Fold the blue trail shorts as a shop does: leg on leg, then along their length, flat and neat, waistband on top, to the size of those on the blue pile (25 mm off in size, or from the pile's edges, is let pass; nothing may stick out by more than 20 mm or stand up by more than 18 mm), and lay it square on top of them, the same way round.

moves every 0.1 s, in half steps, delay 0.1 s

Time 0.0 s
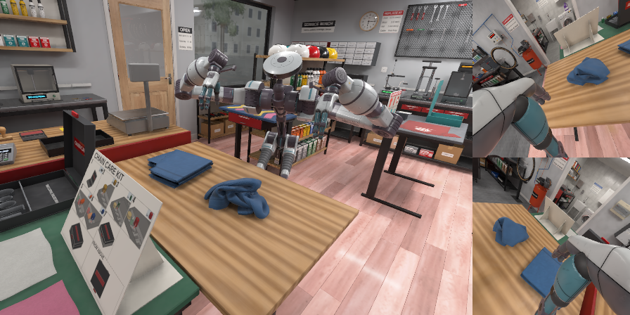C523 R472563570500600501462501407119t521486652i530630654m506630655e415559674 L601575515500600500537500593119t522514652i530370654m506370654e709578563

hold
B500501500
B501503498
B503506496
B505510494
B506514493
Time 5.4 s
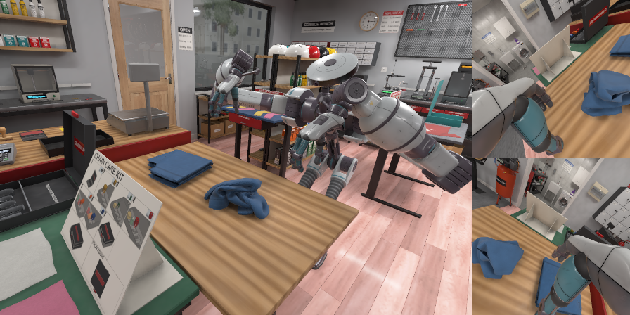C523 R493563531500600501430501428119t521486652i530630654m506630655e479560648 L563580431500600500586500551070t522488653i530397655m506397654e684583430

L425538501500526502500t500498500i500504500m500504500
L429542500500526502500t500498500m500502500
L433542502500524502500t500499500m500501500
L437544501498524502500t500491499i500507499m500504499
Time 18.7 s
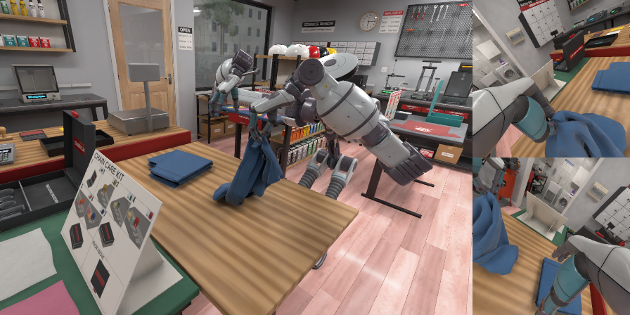C523 R493563531500600501430501428119t521486652i530630654m506630655e479560648 L524561447488599507594509534000t521460653i529439654m506442653e646577432

L507416513506488509500
L506416511504488509500e494456501
L506416509504490509500e493454504
L508416509504492511500e495462503
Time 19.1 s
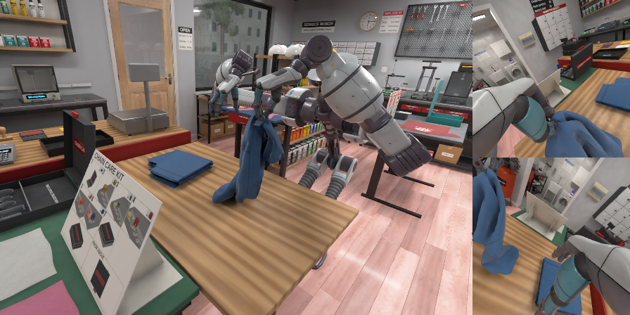C523 R493563531500600501430501428119t521486652i530630654m506630655e479560648 L525543450480598510590514542000t521460653i529439654m506442653e644569432

L506416509505492513500e495466503
L507418507505492513500e493466504
L506414507505492513500e493462506
L507414507504492511500
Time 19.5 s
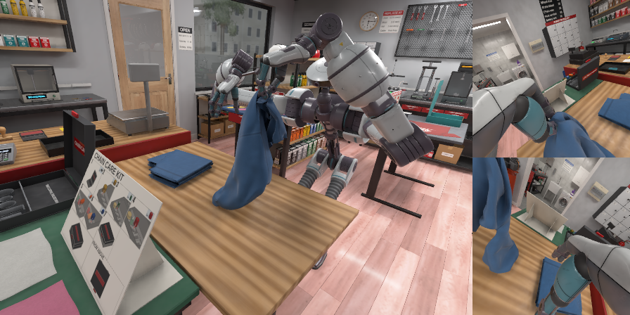C523 R493563531500600501430501428119t521486652i530630654m506630655e479560648 L526525451471595511585520548000t521460653i529439654m506442653e642560433

L508412509502492512500
L507416507503492514500
L507416505505492513500
L509418502504492511500
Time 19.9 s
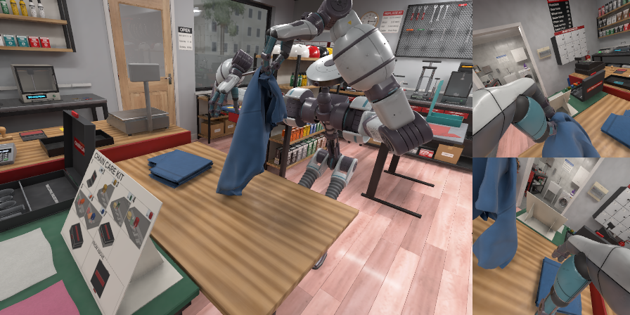C523 R493563531500600501430501428119t521486652i530630654m506630655e479560648 L527506453462592512580526554000t521460653i529439654m506442653e640551435

L506422501502492512500
L507430503502494512500e500466508
L506440501504496509500e504466507
L504452501504496507500e501476506
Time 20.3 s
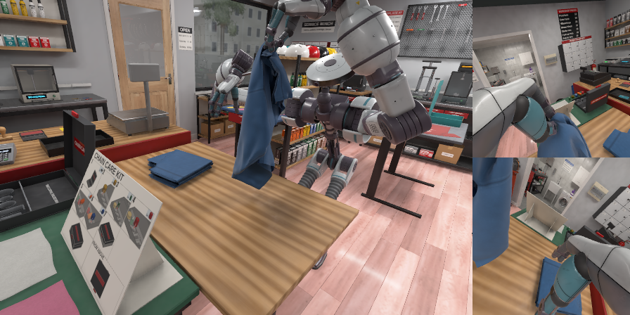C523 R493563531500600501430501428119t521486652i530630654m506630655e479560648 L528490453454588512575531558000t521459653i529439654m506442653e638543437

L502462500501496506500
L502472500501496504500
L502482500501498504500
hold
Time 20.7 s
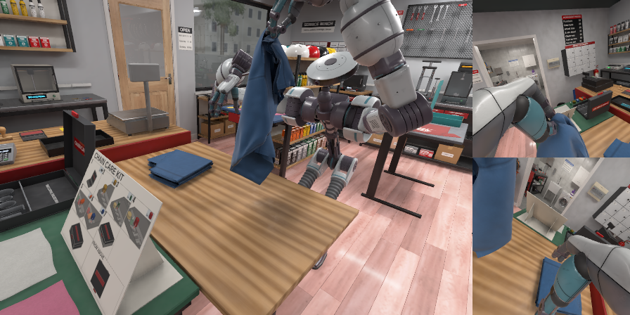C523 R493563531500600501430501428119t521486652i530630654m506630655e480559649 L529481453450586512572533561000t521459653i529439654m506442653e637538439

hold
hold
hold
hold
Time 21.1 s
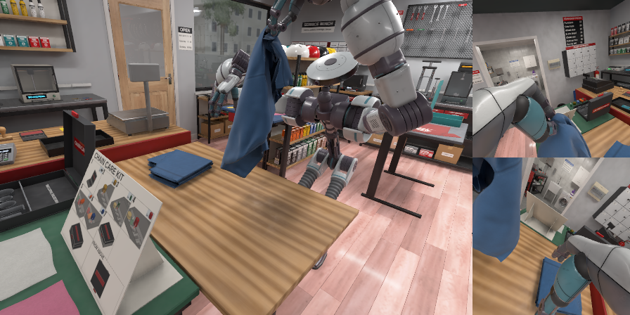C523 R493563531500600501430501428119t521486652i530630654m506630655e480559649 L529480453449585512571534561000t521459653i529439654m506442653e637538439

hold
hold
hold
hold
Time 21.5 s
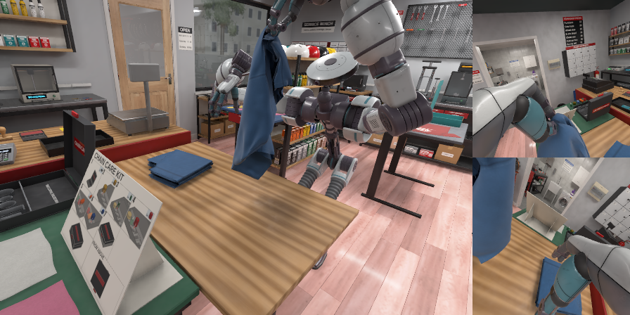C523 R493563531500600501430501428119t521486652i530630654m506630655e480559649 L529480453449585512571534561000t521459653i529439654m506442653e637538439

hold
hold
hold
hold
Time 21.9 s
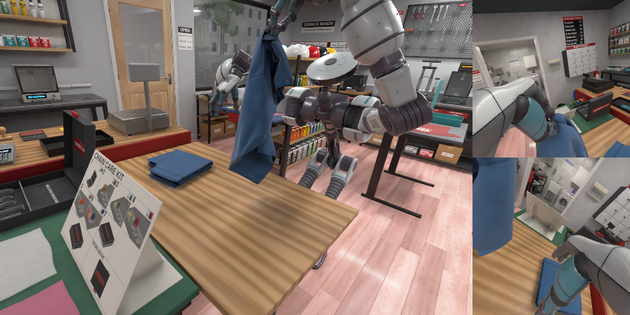C523 R493563531500600501430501428119t521486652i530630654m506630655e480559649 L529480453449585512571534561000t521459653i529439654m506442653e637538439

hold
hold
hold
hold
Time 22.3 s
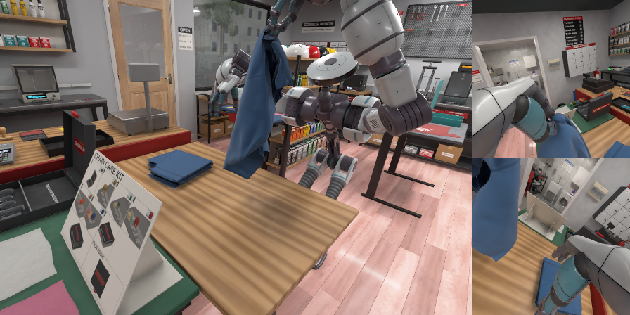C523 R493563531500600501430501428119t521486652i530630654m506630655e480559649 L529480453449585512571534561000t521459653i529439654m506442653e637538439

hold
hold
hold
hold
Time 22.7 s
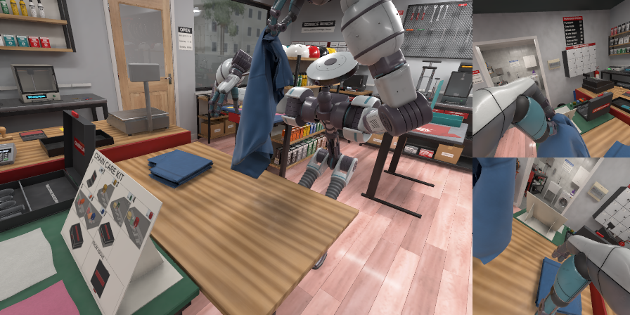C523 R493563531500600501430501428119t521486652i530630654m506630655e480559649 L529480453449585512571534561000t521459653i529439654m506442653e637538439

hold
hold
hold
hold
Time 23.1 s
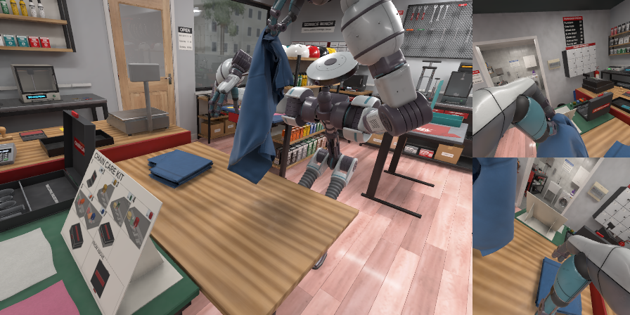C523 R493563531500600501430501428119t521486652i530630654m506630655e480559649 L529480453449585512571534561000t521459653i529439654m506442653e637538439

hold
hold
hold
hold
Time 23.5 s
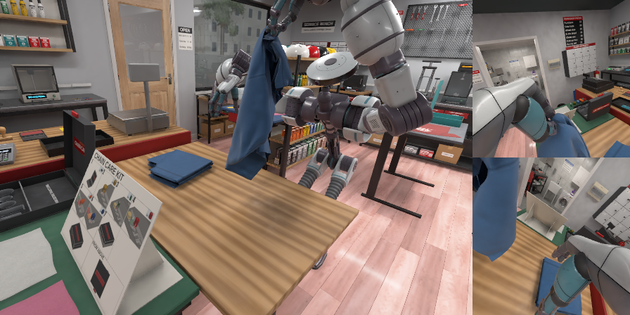C523 R493563531500600501430501428119t521486652i530630654m506630655e480559649 L529480453449585512571534561000t521459653i529439654m506442653e637538439

hold
hold
hold
hold
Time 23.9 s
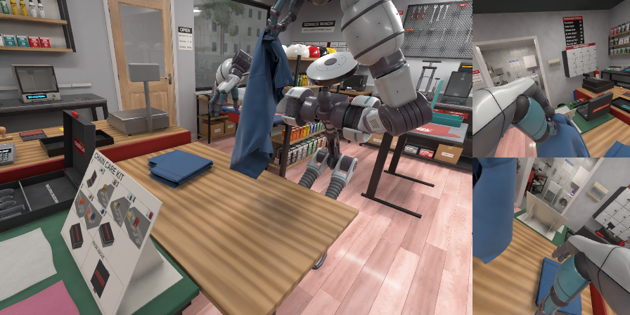C523 R493563531500600501430501428119t521486652i530630654m506630655e480559649 L529480453449585512571534561000t521459653i529439654m506442653e637538439

hold
hold
hold
hold
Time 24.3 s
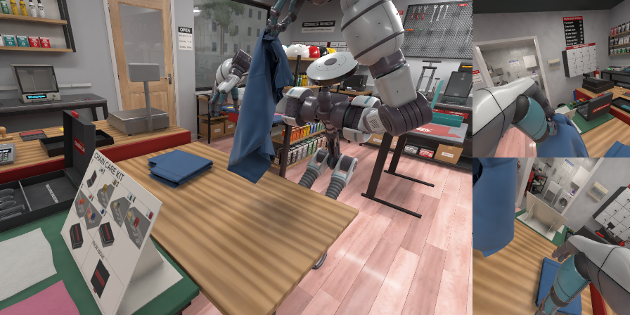C523 R493563531500600501430501428119t521486652i530630654m506630655e480559649 L529480453449585512571534561000t521459653i529439654m506442653e637538439

hold
hold
hold
hold
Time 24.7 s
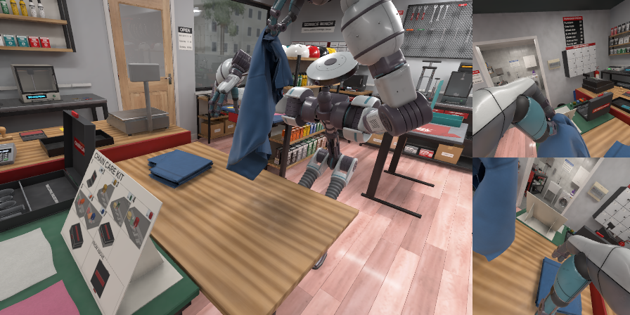C523 R493563531500600501430501428119t521486652i530630654m506630655e480559649 L529480453449585512571534561000t521459653i529439654m506442653e637538439

hold
hold
hold
hold
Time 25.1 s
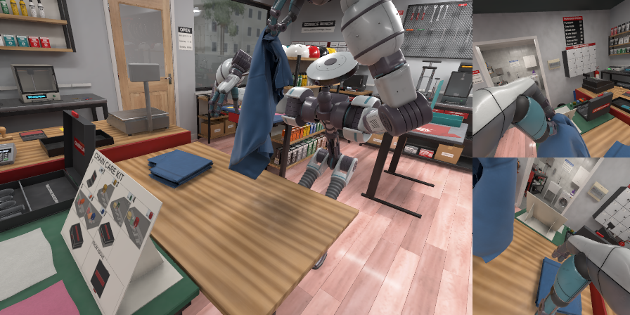C523 R493563531500600501430501428119t521486652i530630654m506630655e480559649 L529480453449585512571534561000t521459653i529439654m506442653e637538439

hold
hold
hold
hold
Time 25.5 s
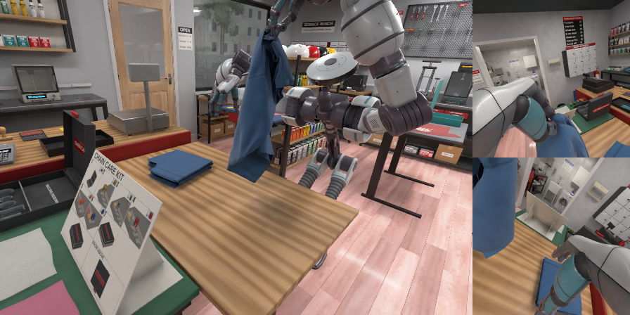C523 R493563531500600501430501428119t521486652i530630654m506630655e480559649 L529480453449585512571534561000t521459653i529439654m506442653e637538439

hold
hold
hold
hold
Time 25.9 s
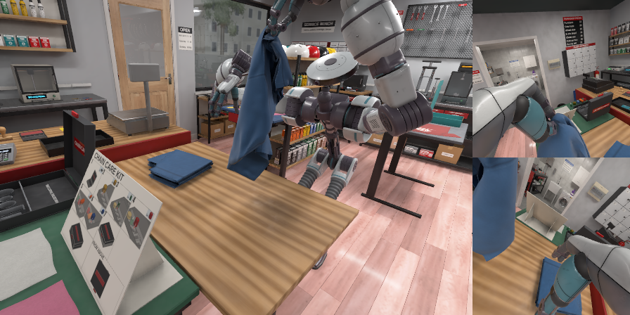C523 R493563531500600501430501428119t521486652i530630654m506630655e480559649 L529480453449585512571534561000t521459653i529439654m506442653e637538439

hold
hold
hold
hold
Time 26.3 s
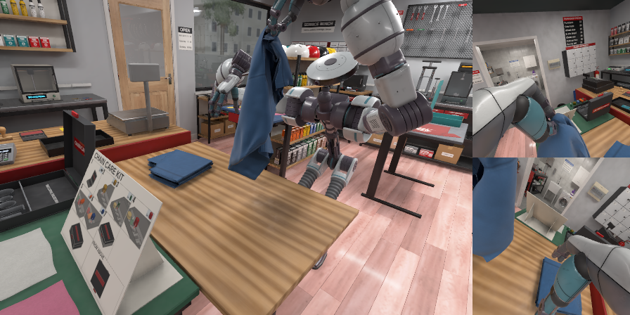C523 R493563531500600501430501428119t521486652i530630654m506630655e480559649 L529480453449585512571534561000t521459653i529439654m506442653e637538439

hold
hold
hold
hold
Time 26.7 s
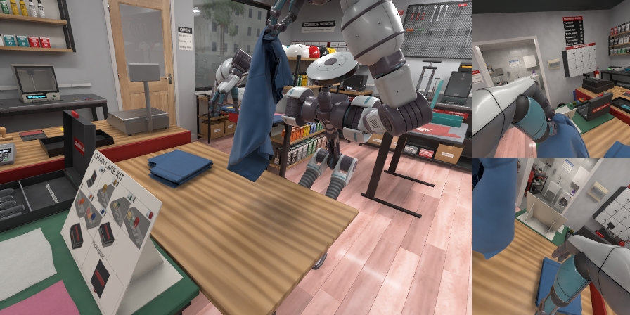C523 R493563531500600501430501428119t521486652i530630654m506630655e480559649 L529480453449585512571534561000t521459653i529439654m506442653e637538439

hold
hold
hold
hold
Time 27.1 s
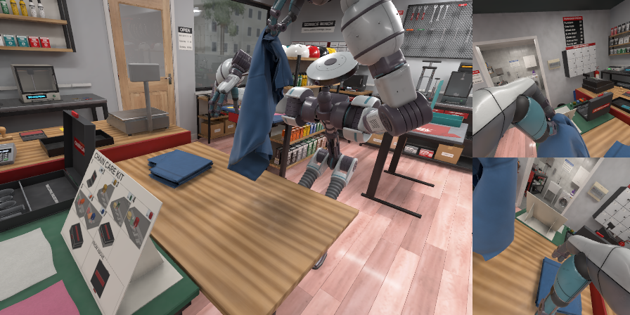C523 R493563531500600501430501428119t521486652i530630654m506630655e480559649 L529480453449585512571534561000t521459653i529439654m506442653e637538439

hold
hold
hold
hold
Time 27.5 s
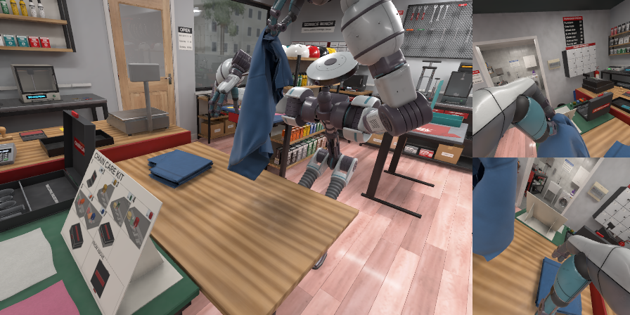C523 R493563531500600501430501428119t521486652i530630654m506630655e480559649 L529480453449585512571534561000t521459653i529439654m506442653e637538439

hold
hold
hold
hold
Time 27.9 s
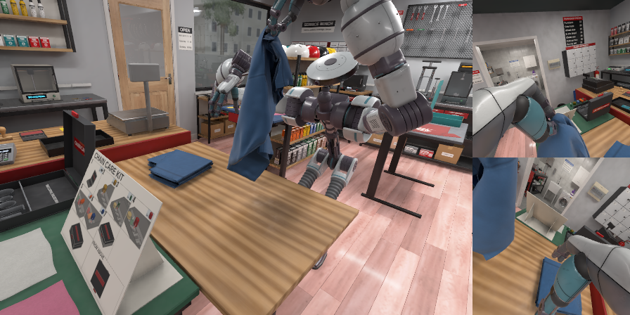C523 R493563531500600501430501428119t521486652i530630654m506630655e480559649 L529480453449585512571534561000t521459653i529439654m506442653e637538439

hold
hold
hold
hold
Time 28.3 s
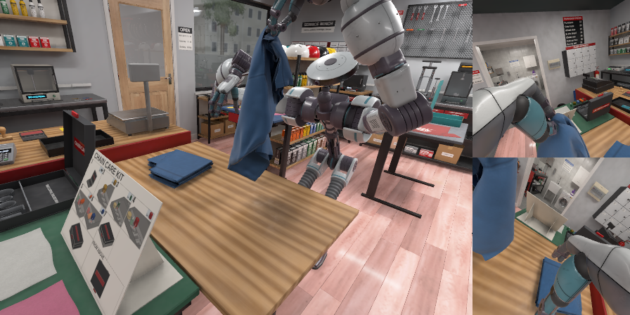C523 R493563531500600501430501428119t521486652i530630654m506630655e480559649 L529480453449585512571534561000t521459653i529439654m506442653e637538439

hold
hold
hold
hold
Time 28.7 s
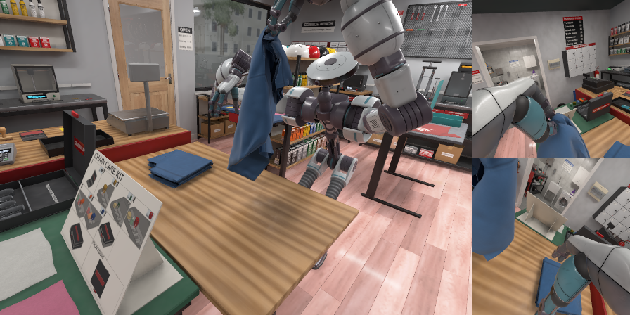C523 R493563531500600501430501428119t521486652i530630654m506630655e480559649 L529480453449585512571534561000t521459653i529439654m506442653e637538439

hold
L500498502500502500500
L502498502498506500500
L502498502498508500500
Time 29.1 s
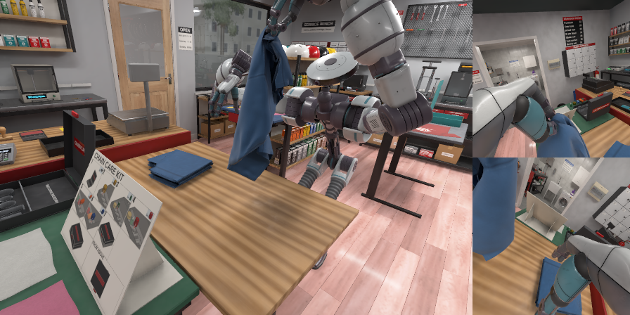C523 R493563531500600501430501428119t521486652i530630654m506630655e480559649 L529480453449585512572534561000t521459653i529439654m506442653e637538439

L504498501498510500500
L505498503498514500500
L505498503498516500500
L503498504496518501500
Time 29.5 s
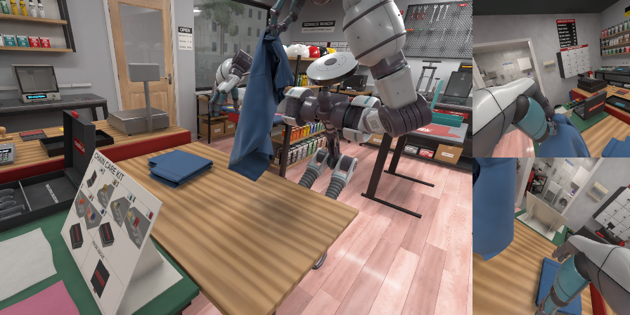C523 R493563531500600501430501428119t521486652i530630654m506630655e480559649 L530480454450586514576535554000t521459653i529439654m506442653e637539438

L503500505494520499500
L505500505494522499500
L507500505496524499500
L507500505496526499500i500521491
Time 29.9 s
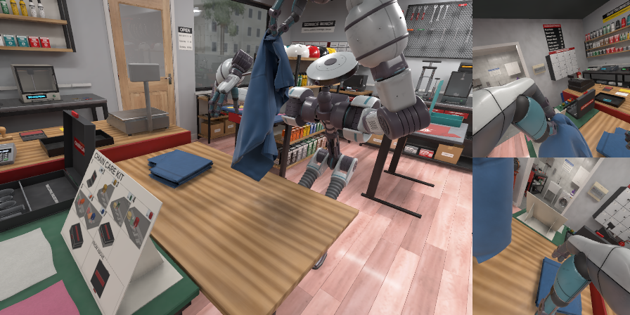C523 R493563531500600501430501428119t521486652i530630654m506630655e480559649 L531480455453587517584537540000t521460653i529439654m506442653e636541438

L505502505494526499500
L505502505494526499500
L506502507494526499500t504470489i500520491
L505500505494526499500
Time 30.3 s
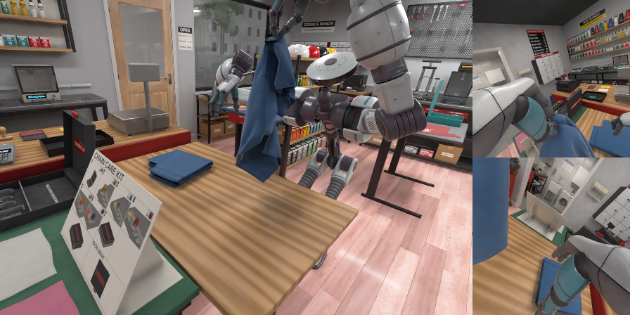C523 R493563531500600501430501428119t521486652i530630654m506630655e480559649 L532481456458588522590538522000t521460653i528439654m506442653e634542439

L505500505494526499500
L505502505494526499500
L503504505494528499500
L503502505494528499500
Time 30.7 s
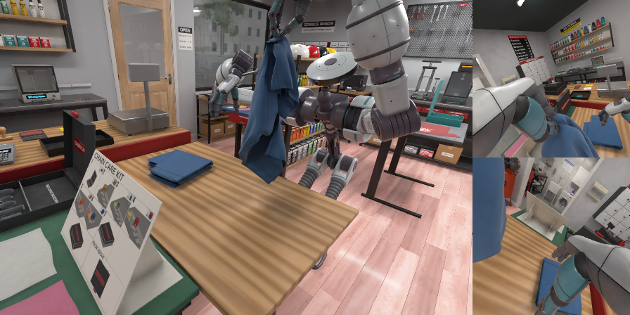C523 R493563531500600501430501428119t521486652i530630654m506630655e480559649 L533482458462589525592538502000t522460653i531439654m506442653e631543439

L503502505494526499500
L505502505494526501500
L505502505495526503500
L505504505495526503500
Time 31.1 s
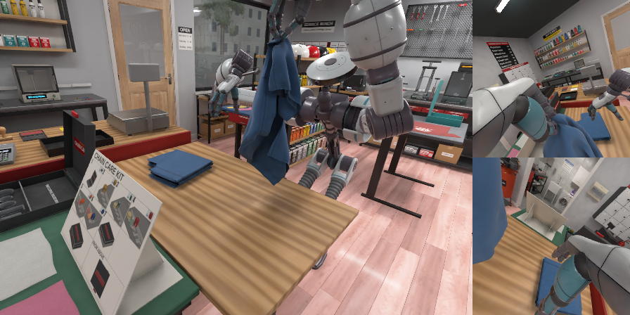C523 R493563531500600501430501428119t521486652i530630654m506630655e480559649 L534483459467591527590538481000t522460653i531439654m506442653e627543441

L505504505495526503500
L507504505495526503500e487496507
L505504505495526503500
L505506505495526503500
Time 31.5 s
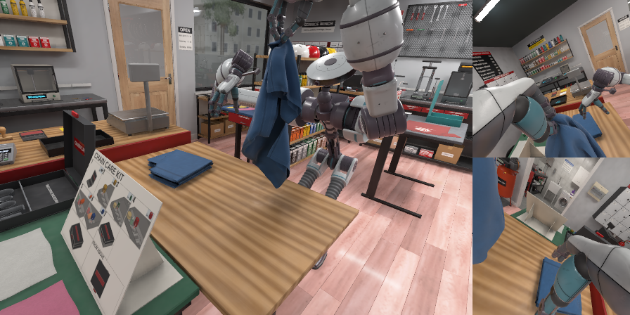C523 R493563531500600501430501428119t521486652i530630654m506630655e480559649 L536484460470591529584540462000t522460653i531439654m506442653e624544442

L506504507495526503500
L506508507495526503500
L503508505493526504500
L503510504493526504500
